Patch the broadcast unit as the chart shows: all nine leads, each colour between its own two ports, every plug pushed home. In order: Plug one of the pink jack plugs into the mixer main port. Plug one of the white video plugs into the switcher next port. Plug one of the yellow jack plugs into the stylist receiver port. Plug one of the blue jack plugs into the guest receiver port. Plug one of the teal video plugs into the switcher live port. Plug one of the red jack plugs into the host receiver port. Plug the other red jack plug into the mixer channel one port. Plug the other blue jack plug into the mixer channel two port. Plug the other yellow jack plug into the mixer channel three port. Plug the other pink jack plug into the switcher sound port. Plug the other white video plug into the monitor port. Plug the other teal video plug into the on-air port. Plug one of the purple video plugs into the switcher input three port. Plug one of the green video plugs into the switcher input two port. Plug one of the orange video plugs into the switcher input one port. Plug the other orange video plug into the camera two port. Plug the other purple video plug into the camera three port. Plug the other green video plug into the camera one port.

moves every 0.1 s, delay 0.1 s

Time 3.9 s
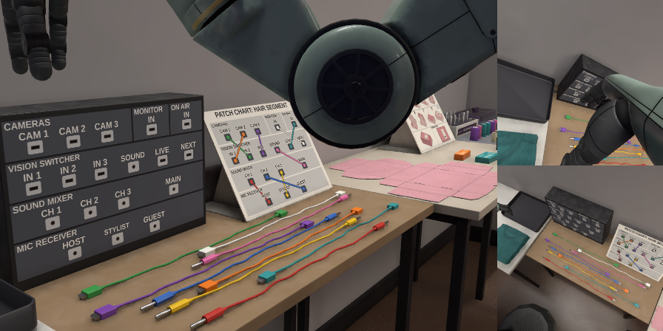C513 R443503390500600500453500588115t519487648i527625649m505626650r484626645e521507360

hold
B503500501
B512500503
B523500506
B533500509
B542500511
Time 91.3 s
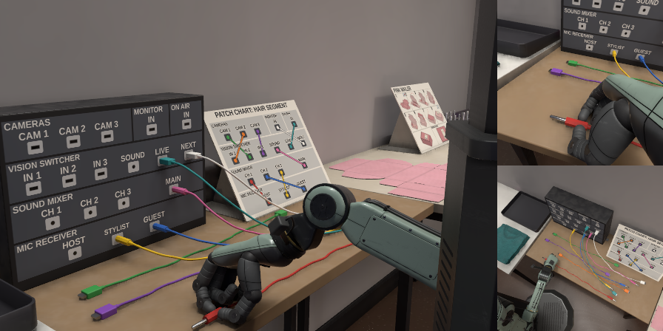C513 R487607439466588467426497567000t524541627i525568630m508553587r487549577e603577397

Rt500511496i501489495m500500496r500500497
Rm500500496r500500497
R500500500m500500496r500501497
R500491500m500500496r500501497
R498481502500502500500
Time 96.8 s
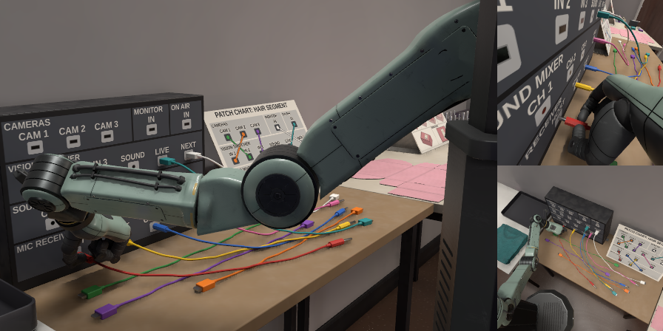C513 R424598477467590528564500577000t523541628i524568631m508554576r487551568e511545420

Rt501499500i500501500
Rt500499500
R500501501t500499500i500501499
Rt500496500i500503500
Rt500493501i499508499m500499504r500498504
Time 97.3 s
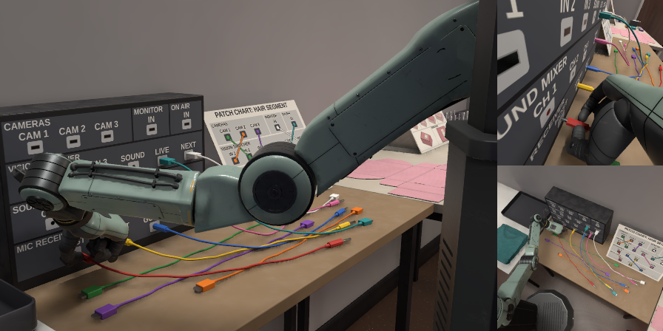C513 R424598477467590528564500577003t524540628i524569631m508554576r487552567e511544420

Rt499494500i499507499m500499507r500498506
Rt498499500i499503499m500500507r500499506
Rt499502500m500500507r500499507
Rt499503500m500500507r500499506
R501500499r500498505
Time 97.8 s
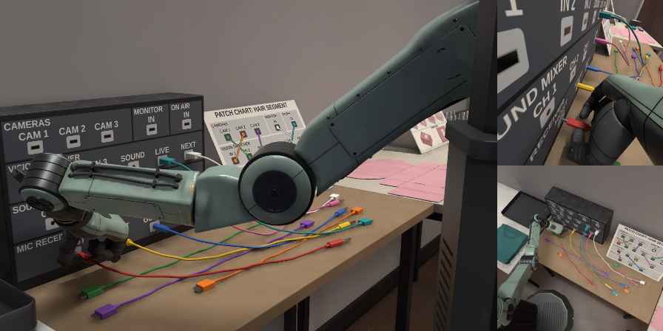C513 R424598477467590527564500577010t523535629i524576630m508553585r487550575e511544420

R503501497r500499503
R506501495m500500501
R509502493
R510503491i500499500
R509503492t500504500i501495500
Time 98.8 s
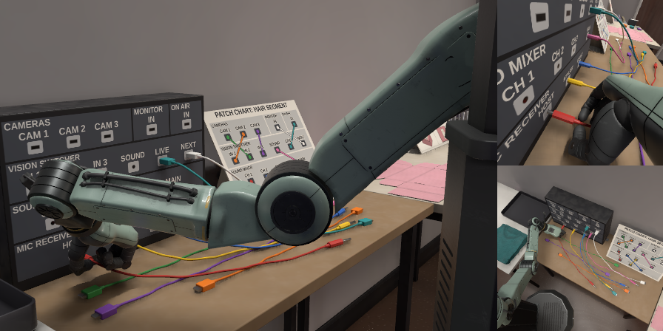C513 R429599473467590527564500577000t522541628i524569631m508552589r487548579e516550418

R499500501t500504500i501495500
R499500501t500504500i500499500
R497499502t500500499i500499500
R495499504t501507496i501492495m500500499r500500499
R494500505t502514492i503484491m500500496r500500496
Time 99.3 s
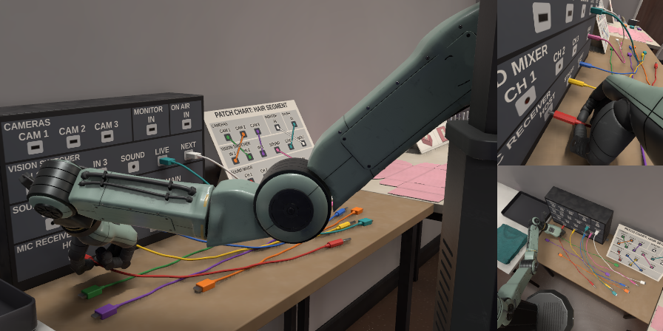C513 R428599473467590528564500577000t522543628i525566631m508553589r487548579e514549418

R493500506t503520489i504481487
R492498506m500500496r500500496
R491498506t504518491m500500496r500500497
R491498506m500500496r500500497
R493498505m500500496r500501497
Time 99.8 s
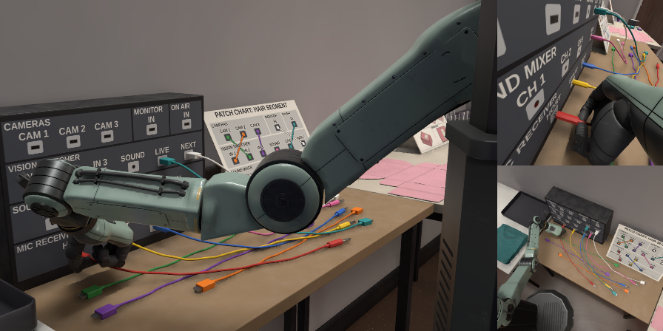C513 R425600475467590528565500576000t522546627i525565630m508553583r487549574e512546420

R495498504m500500496r500501497
hold
Rm500500497r500501497
hold
Rt503517491i503482489m500501498
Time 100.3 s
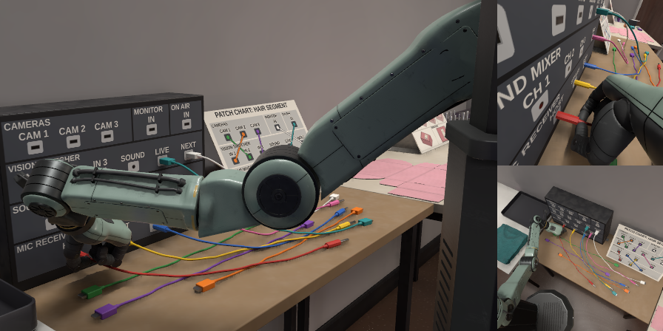C513 R425600476467590528565500576000t522546627i525565630m508553578r487550569e512546420

R498499502500500500500t502511495i502489493m500500502r500500502
R500499500t502499499i500501498m500500507r500499506
Rt501491502i499511500m500499511r500498510
R501500500t501490502i499512500m500500509r500498508
Rt500491502i498511501m500500506r500499505
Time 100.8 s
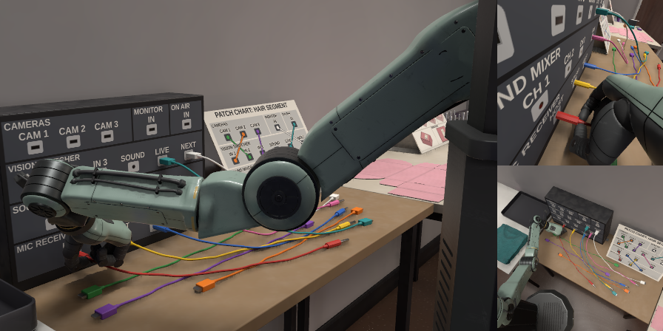C513 R425600476467590528565500576004t523539628i524574630m508552587r487548578e512546420

R501499498t500497501i499504501r500500502
R503493496i500500501
R507487494t500501500
R515486494500498499500
R522487494499496498500
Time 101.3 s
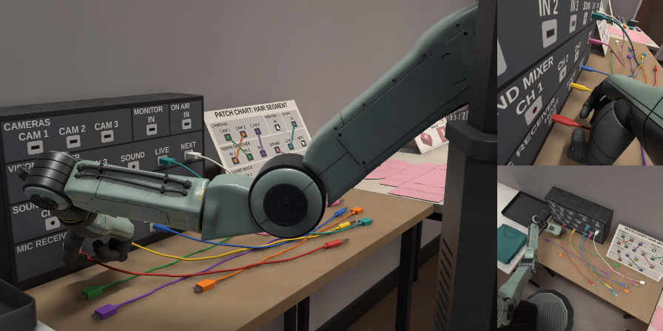C513 R429595474467590527564500577009t522536629i524577631m508552589r487548580e516550418

R530491497497494495500
R536494501496492493500
R540496504496490492500
R545497507496488490500
R547498509496487489500
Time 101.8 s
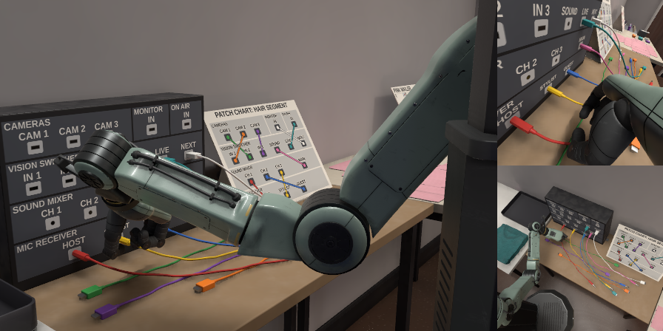C513 R447591473474595517551499586009t522536629i524577631m508552589r487548580e529561418

R545498511496487488500
R543499511496487488500
R542499511497487488500
R541499512498487488500
R540499513499487488500
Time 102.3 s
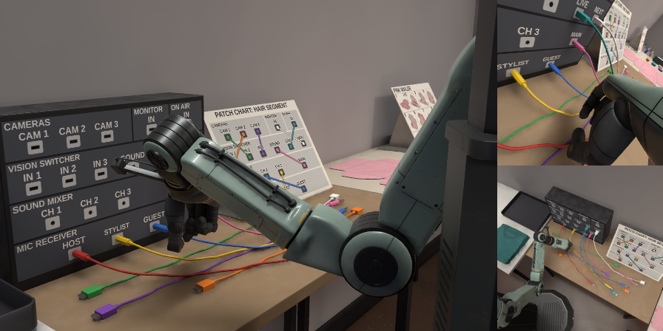C513 R474590479494600505524496597009t522536629i524577631m508552589r487548580e548571420

R539500513499487488500
R538500513499487488500
R537499514500487488500
R537499514501487488500
R536500514501487488500
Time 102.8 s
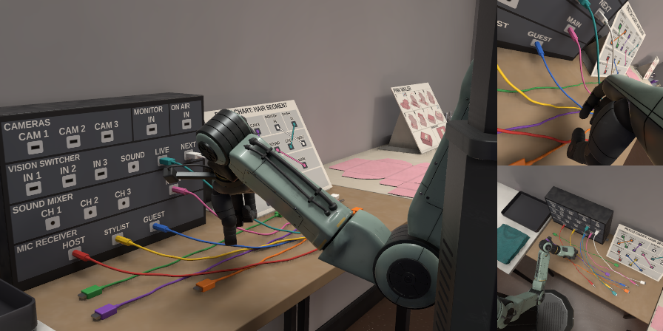C513 R497590487515599506497495600009t522536629i524577631m508552589r487548580e561575420

R536500515502487488500
R535500516503487488500
R534500516503487488500
R533500516503487488500
R533501516504487489500
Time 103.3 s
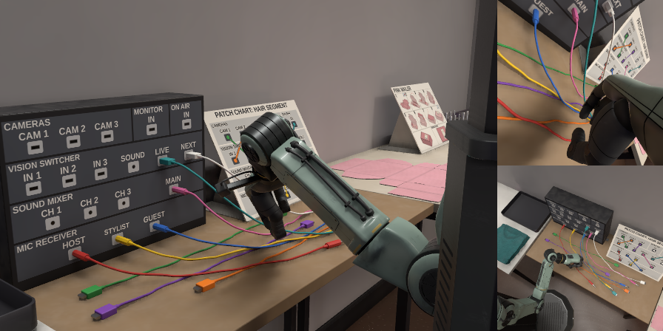C513 R515590496533593515473494596009t522536629i524577631m508552589r487548580e570577418

R532502516505487489500
R531502516505487489500
R530503517505487489500
R530505518506487490500
R525509515506489491500
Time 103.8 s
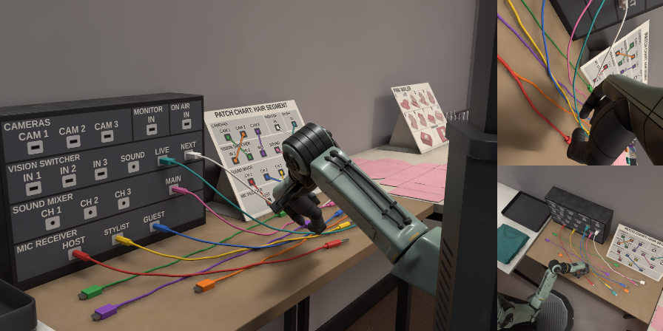C513 R535591507546582535446495584009t522536629i524577631m508552589r487548580e584579409

R519514511505492493500
R511512507503495496500
R504506503
R500501501501499500500
R500500500
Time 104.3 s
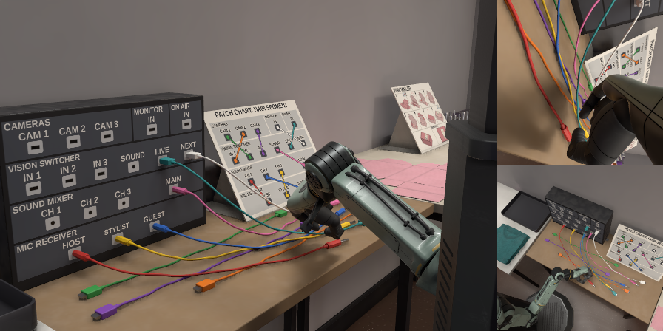C513 R541595511548577543438495578009t522536629i524577631m508552589r487548580e589579405

hold
R504504503
R510510508
R512515511
R510516509
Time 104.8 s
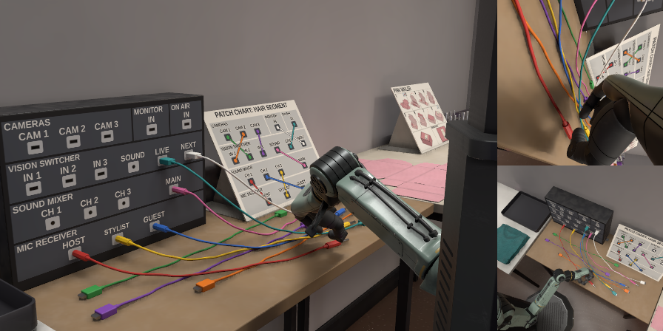C513 R544599514548577543438495579009t522536629i524577631m508552589r487548580e589579404

R507514506
R503514503
R501511501t500502500i500496500
R501506500t500504500i500495500
Rt500503500i500494499
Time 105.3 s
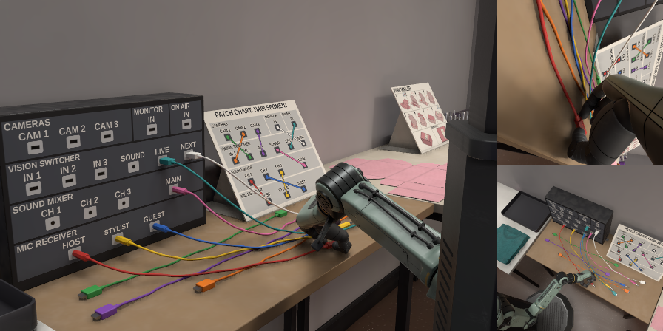C513 R546605516548576543438495578006t522538628i524574631m508552589r487548580e590579402

Ri501495500
R500503500t501501500i501495500
Rt500502500i500495500
Rt500498500i500498500
R501503499t501503498i501496498m500500499r500500499
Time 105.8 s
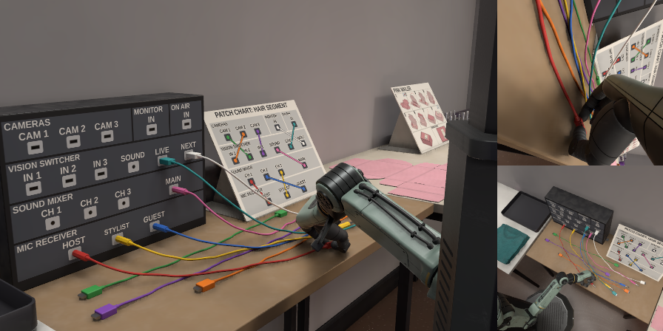C513 R546605516548576543438494578002t522540629i524570631m508552589r487548580e590579402

Rt501508496i501492495m500500496r500500497
R501502499t502512495i502489494r500500496
Rm500500496
Rt501512495i502489495m500500496r500500496
Rm500500496
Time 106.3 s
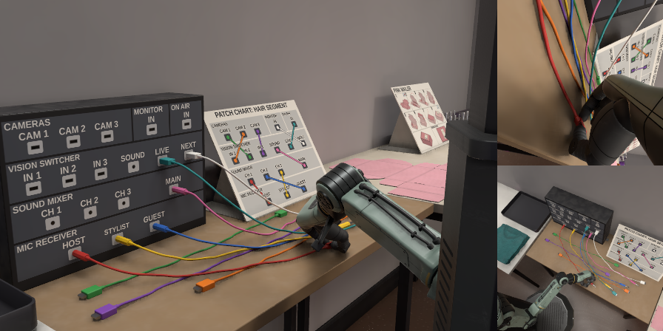C513 R546605516548577543438494578001t522541628i524569630m508553584r487548575e590579402

R500496499m500500496r500500497
R499486499m500500496r500501497
R490478496500496500500t502510495i502490495m500500496r500501497
R476477490499491500500t501506497i501494497m500500497r500501497
R466481484499487500500t501505498i501495498m500501497r500501497
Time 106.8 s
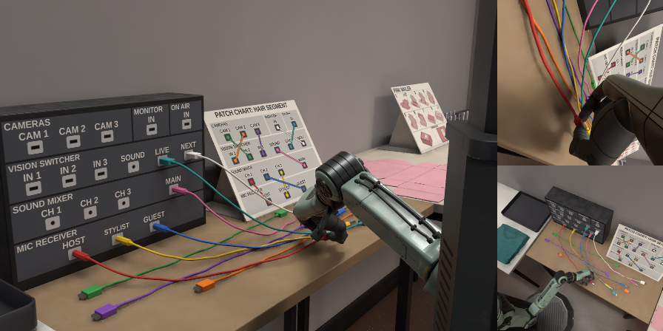C513 R541597514545577546433495574001t522541628i524568631m508553578r487549570e589579404

R459486481499484500500t501506497i501494497
R456489479499483500500t501508496i501493496m500501499r500502499
R456490479499483500500t502509496i502491495r500502499
R456492479499483500500t502510495i502490495
R455493478498482500500t502511495i502489494
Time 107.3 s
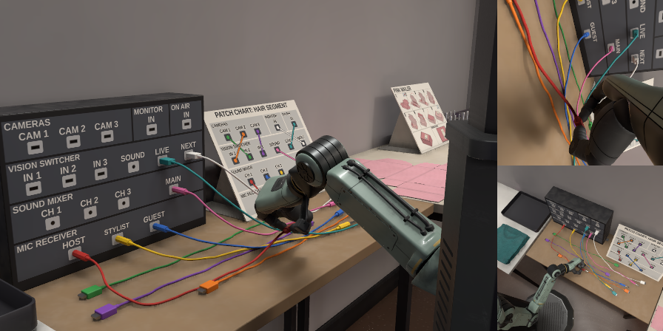C513 R519591504531577556415496552001t522541628i525568631m508554576r487552567e588579406

R456493478498482500500t502512494
R456493478499483500500
R455492478499482500500
R456493478499482500500
R456493479499482500500
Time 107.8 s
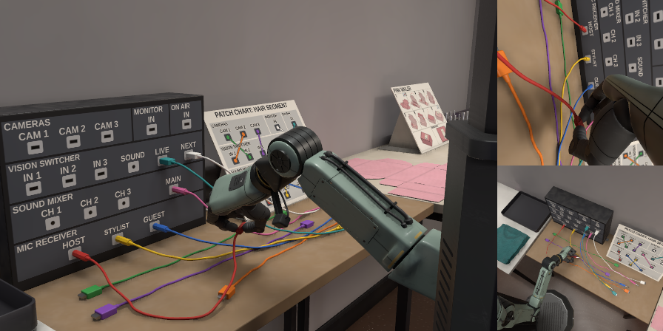C513 R491587490510577563402498518001t522541628i524568631m508554576r487552567e580579411

R456494478499482500500
R456494478499483500500
R456493478499483500500
R456493478499482500500
R456493479499482500500
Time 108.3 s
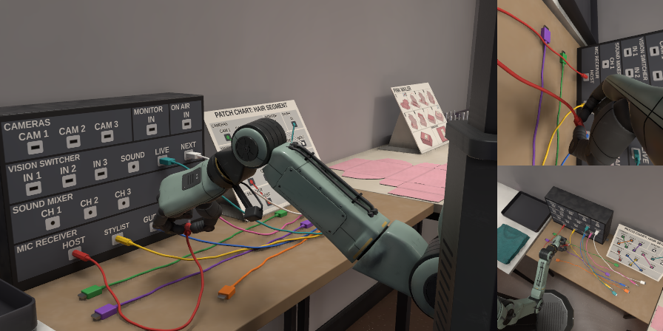C513 R466583478491578562401500485001t522541628i524568631m508554576r487552567e568577417

R455493479499482501500
R455494479499482501500
R455494480499483500500
R455494481499483500500
R455494483500483501500
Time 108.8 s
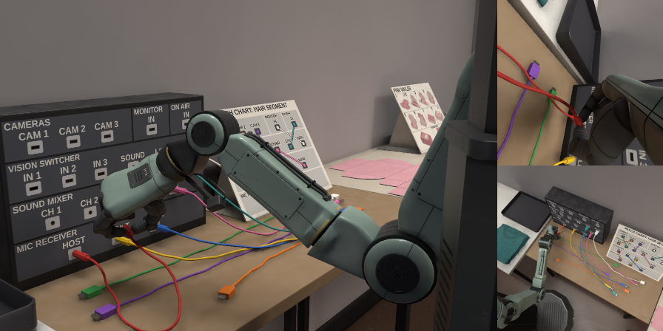C513 R443580468474578557410501457001t522541628i524568631m508554576r487552567e555573421

R454495486500484501500
R459498492499487500500
R467500499499491500500
R479501503500495501500
R492500502
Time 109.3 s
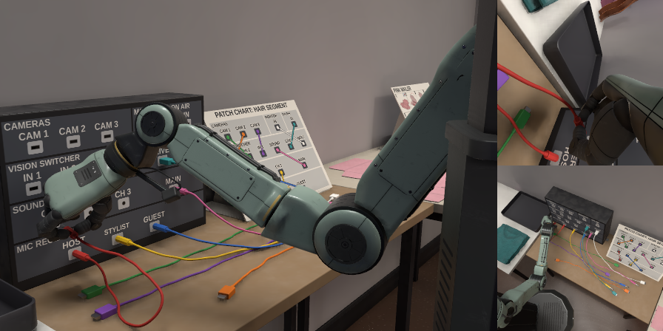C513 R420579463462578549422501437001t522541628i524568631m508554576r487552567e538565427

R499499501
Rt501509496i501492496
Rt501505498i501495498m500500499
hold
R500501501499498500500
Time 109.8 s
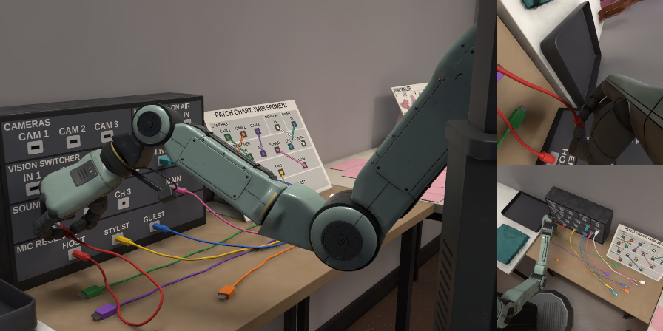C513 R419579463461578549423500437001t522541629i524568631m508554575r487552567e537564428

R502500502500494500500
R503499504500491501500
R503500505500489501500
R503500505500489500500t501507497i501494497m500500501
R502500504500492500500t501508496i501493496
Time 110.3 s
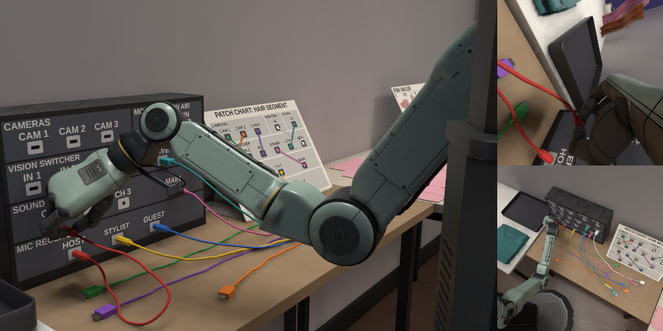C513 R420579465452578541434500424001t522540629i525568631m508554575r487552567e536563432

R501500503500495500500t501507497i501494497
Rt501506497i501495497
hold
hold
R499499500
R497499502
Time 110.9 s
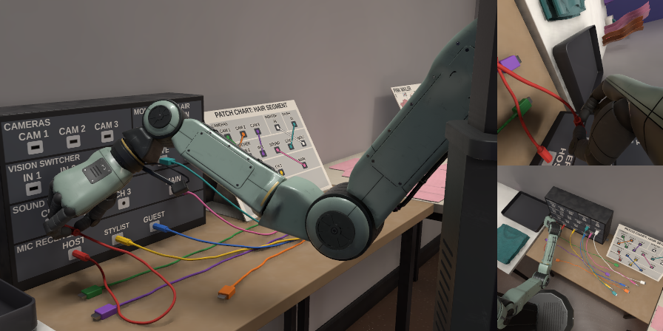C513 R420579465450578539438500422001t522540629i524568631m508554576r487552567e536562433

R496499503
R497499503
R496500503
R496500504
R497499503
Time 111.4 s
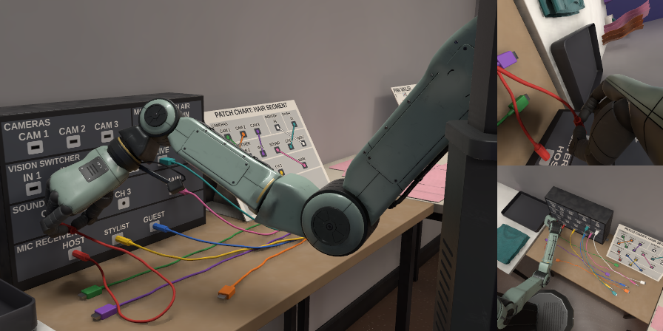C513 R418579467451578539438500422001t522540628i524568631m508554576r487552567e534561434

R499499501
hold
hold
R497500502
R494500505t501509496i502492496
